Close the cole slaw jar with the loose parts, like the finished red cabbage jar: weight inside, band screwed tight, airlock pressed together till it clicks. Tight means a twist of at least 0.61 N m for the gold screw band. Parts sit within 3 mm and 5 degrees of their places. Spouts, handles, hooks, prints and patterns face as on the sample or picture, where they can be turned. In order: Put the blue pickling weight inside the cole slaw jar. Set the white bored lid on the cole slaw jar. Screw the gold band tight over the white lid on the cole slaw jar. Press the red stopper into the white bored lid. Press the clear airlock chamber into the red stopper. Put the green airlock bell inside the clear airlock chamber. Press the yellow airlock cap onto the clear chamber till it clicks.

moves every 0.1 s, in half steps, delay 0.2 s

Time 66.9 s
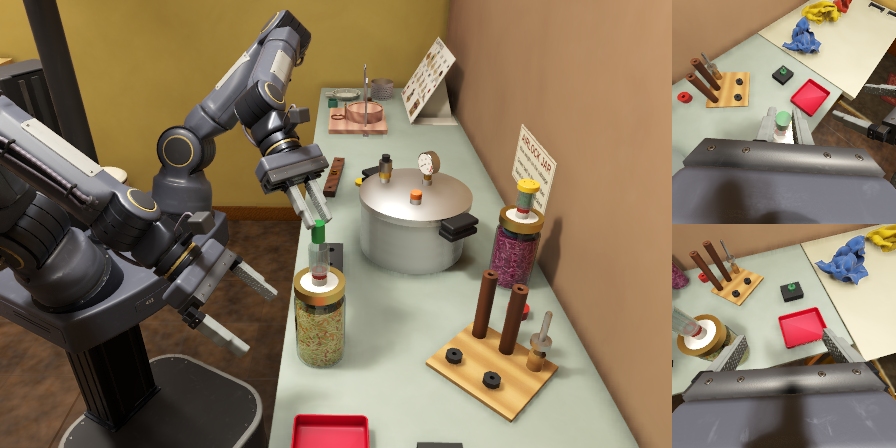C531 R473626387575564483478500402110e370537405 L494608426545564438419500441022e472556540

L499532502
L497524500
L497518500
hold
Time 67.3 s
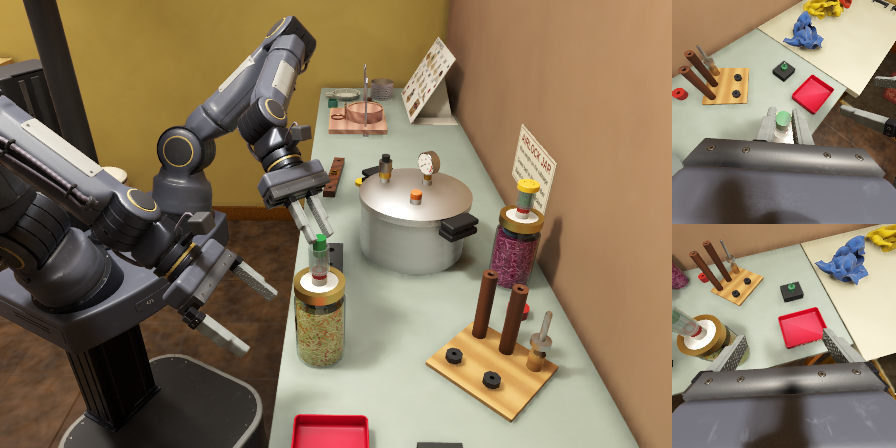C531 R473626387575564483478500402110e370537405 L494615426545564438419500441022e475559539

hold
hold
L499500502500500500510
L499500502500500500509
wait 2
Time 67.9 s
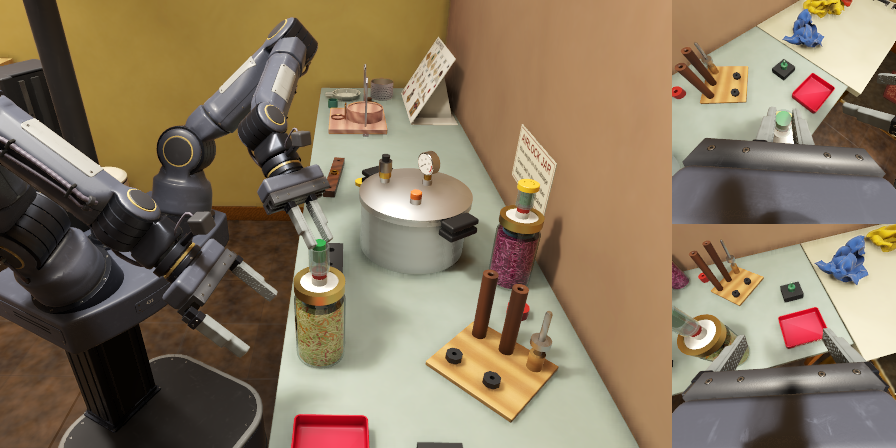C531 R473626387575564483478500402110e370537405 L494617426545564438419500441022e475560538

hold
hold
L495488506500498500500
L491468516501492498500
